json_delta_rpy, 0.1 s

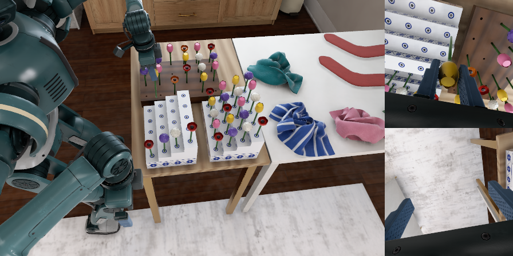R 315 -363 319, 0 0 -100, 0 100 0, 110. L 386 101 249, 14 0 -99, -1 100 0, 27. Base. Camera 418 -599 945, 9 55 -83, 99 -11 3

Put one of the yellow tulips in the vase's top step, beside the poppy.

{"left": {"position": {"x": 11.4, "y": -18.5, "z": 5.5}, "grip": 0.16}}
